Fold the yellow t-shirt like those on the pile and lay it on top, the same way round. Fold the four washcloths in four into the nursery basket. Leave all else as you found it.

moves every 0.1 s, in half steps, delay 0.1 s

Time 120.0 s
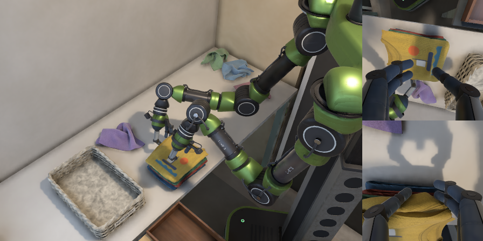C546 R487793503514599491552500585040t500471646i512528647m488528647e573741511 L504761458493597524434513426034t500526646i512475647m488475647e578748411

R510490492
R511490491
R511490491
R511492491
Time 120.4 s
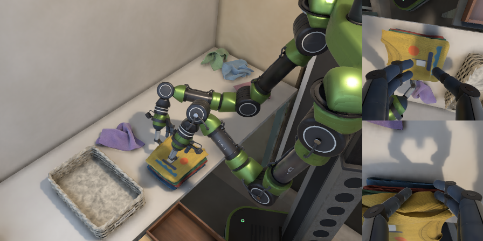C546 R488791502514599491552500585040t500471646i512528647m488528647e575741510 L504761458493597524434513426034t500526646i512475647m488475647e578748411

R509492491
R507494493
R506496495
hold
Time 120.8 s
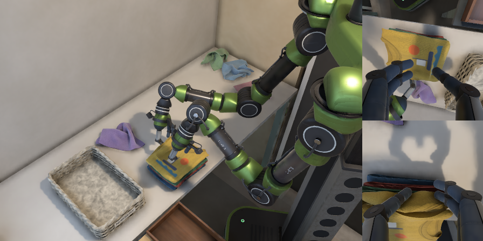C546 R489790501514599491552500585040t500471646i512528647m488528647e576742510 L504761458493597524434513426034t500526646i512475647m488475647e578748411

R504498498
R503498500t500499499
R499498502
R493496507
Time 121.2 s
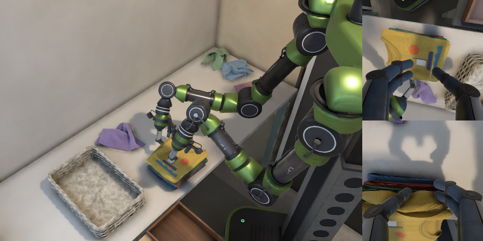C546 R490790500515599491552500585040t500471645i512528647m488528647e576742510 L504761458493597524434513426034t500526646i512475647m488475647e578748411

R488496511
R484494516
R483492517t500500501
R482492519
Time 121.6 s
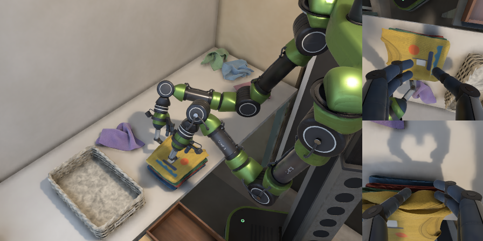C546 R488789502515598491552500585040t500471645i512528647m488528647e574741510 L504761458493597524434513426034t500526646i512475647m488475647e578748411

R482492519
R483492517
R482492515
R486494512
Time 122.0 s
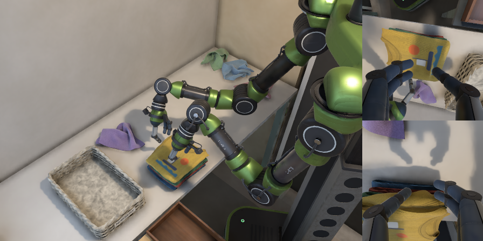C546 R485788505515598491552500585040t500471646i512528647m488528647e571739512 L504761458493597524434513426034t500526646i512475647m488475647e578748411

R491496509
hold
R498498503
hold
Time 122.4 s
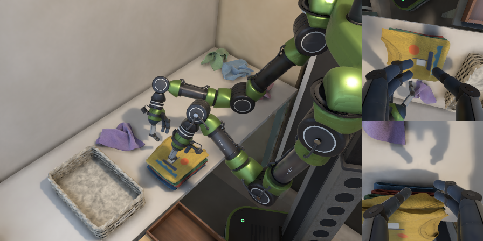C546 R483787506515598491552500585040t500471646i512528647m488528647e569738513 L504761458493597524434513426034t500526646i512475647m488475647e578748411

hold
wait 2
R501496498 L498498503506494502500
R500492500500502500500t500501500i500499500m500499500 L494496508512488504500
R497486500502504501500 L490492510517482504500
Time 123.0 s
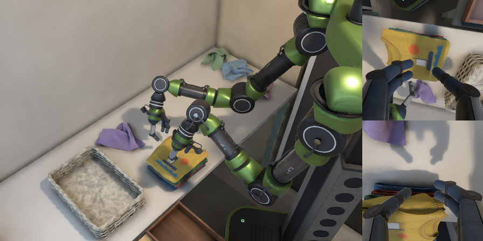C546 R483787506515599491552500585040t500471646i512528647m488528647e569738513 L504761458493597524434514426034t500526646i512475647m488475647e578748411

R496480502502508501500 L488490511520478507500
R493474503502510504500 L485488511523476506500
R492470504502512504500 L484488513524474507500
R490466503502514504500 L481486513527470507500
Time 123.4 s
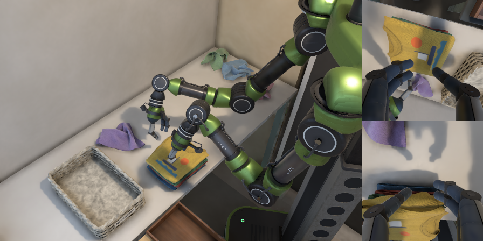C546 R482785507514599491555500584039t500471646i512527647m488528647e569738513 L502759460487594532441519421034t500526646i512475647m488475647e578748411

R489464505502514504500 L481484513529468508500
R487464505502516504500 L478480514531466507500
R487464505502516504500t500502500i500499500m500499500 L476478513531464507500
R487466505502518504500t500501500 L475476512533462506500
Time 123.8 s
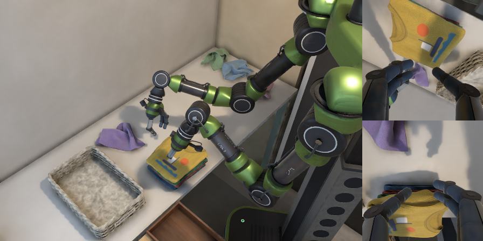C546 R480780507511599491561500580039t500471646i512527647m488527647e569738513 L498757462478588543454529416034t500526646i512475647m488475647e578748410

R487470505502518504500 L474474509534460507500
R487478505505516503500 L473472508537458506500
R488484504505516503500t500501500i500499500m500499500 L472470505538456505500
R486490502503514502500 L470468501538454505500
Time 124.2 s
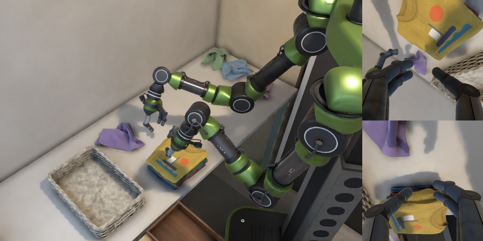C546 R478775508508599492568501574037t500472646i512527647m488527647e568738513 L494753464465578551470543415034t500526646i512475647m488475647e579748409

R487494501503514502500 L470466498541450504500
R486498502503514502500 L470466494542448503500
R487500501503514502500 L470466491542446503500
R484500501503516502500 L470466487543446501500
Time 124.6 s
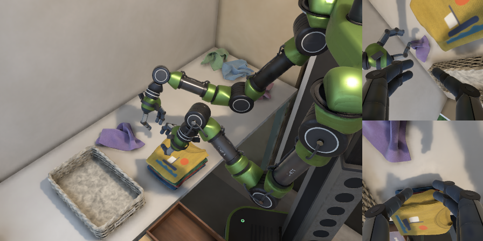C546 R475774509507600493573500568035t500473646i512526647m488526647e568737512 L489748464450566556490560420034t500526646i512475647m488475647e579748408

R484500498503516502500 L471466482543444501500
R481498499503516502500 L472466478546442498500
R481498499505516503500 L474468474547440499500
R481498499505516503500 L476468468548438497500
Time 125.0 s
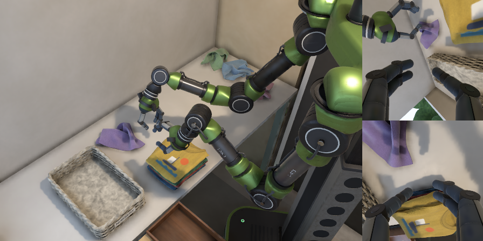C546 R473774509505600494578500562035t500473646i512526647m488526647e567737512 L484742462433553552511576436034t500526646i512475647m488475647e579749407

R481500499505516503500 L478472465548438495500
R481500499503516502500 L482474460549436493500
R481500499503518502500i500499500m500499500 L486478458550436491500
R481500499503518502500 L489482456549434490500
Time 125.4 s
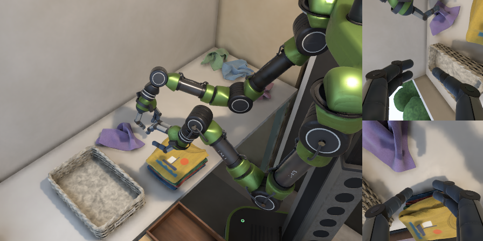C546 R469774509503600496583499555035t500473646i512526647m488526647e566736511 L479737457419543540529588464034t500526646i512475647m488475647e580749406

R482500497503516502500 L493484454550432488500
R482500497503516502500 L499490453549432486500
R482500497503514502500 L505494452550432484500
R482500497503514502500 L510500451550432481500
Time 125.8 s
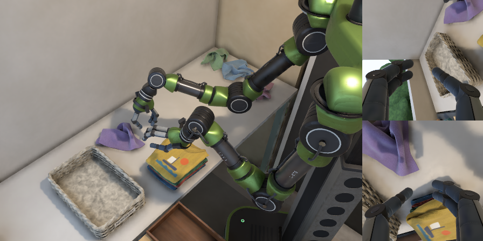C546 R466774509502600497588499548034t500473646i512525647m488525647e565736510 L477735450411540521541591500034t500526646i512475647m488475647e580749405

R484500498503514502500t500501500m500499500 L515504452550432481500
R485498497503512502500 L522510454549432478500
R487498498503512502500 L527514458549432476500
R488498496503510502500 L534516463549432476500
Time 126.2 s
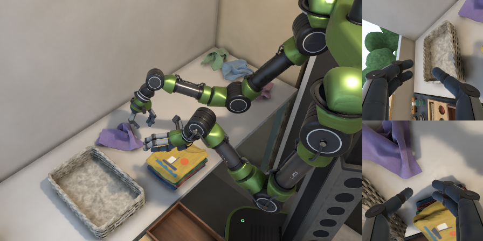C546 R463774509501600499591499541034t500474646i512525647m488525647e563735509 L479735442411546500542582539034t500526646i512475647m488475647e581749405

R490500498502510501500 L537520465548432473500
R491500499500508503500 L542522471547432472500
R493500500502506501500t500501500i500499500 L546522476547434472500
R496500499502504501500 L551522482545436471500
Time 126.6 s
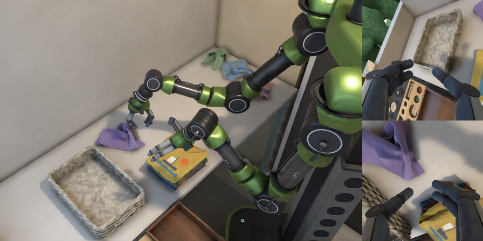C546 R461773508500600500593500536033t500474646i512525647m488524647e562734509 L484738436422560483532562571034t500526646i512475647m488475647e581749404

R498500499502504501500 L554524486545438468500
L556524493543440467500
R500500500 L557522499541440466500
L560518505540442467500
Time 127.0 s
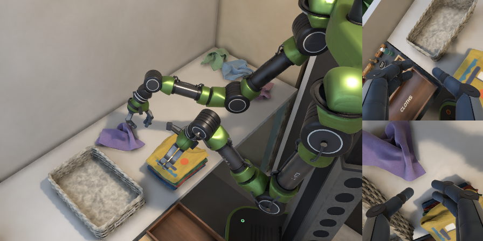C546 R461774508500600500594500534032t500475646i512524647m488524647e562734508 L492742433440576476513539591034t500526646i512475647m488475647e582750403

L562516509539444466500
L561514514539446466500
L560512515537448465500
L558510519534450465500
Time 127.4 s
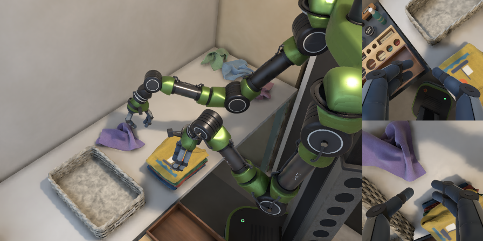C546 R460774508500600500594500534032t500475646i512524647m488524647e562734508 L502745435461590478490519598034t500526646i512475647m488475647e583750403

L556506522531454466500t500499500i500501500m500501500
L552504524530456467500
L550500526529460469500
L546498525525462471500
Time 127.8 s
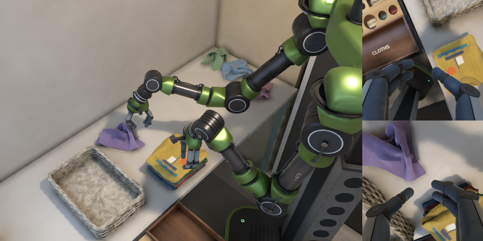C546 R460774508500600500594500534032t500475646i512524647m488524647e562734508 L510746438483598488467506594033t500525646i512476647m488476647e583750402

L542496524523466474500
L530496516515476482500
hold
hold
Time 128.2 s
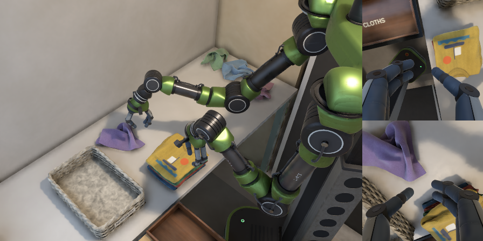C546 R460774508500600500594500534032t500475646i512524647m488524647e562734508 L517746442498600499450500587032t500525646i512476647m488476647e584750402

L504500501
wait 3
R501502498
R501508498
R498516499
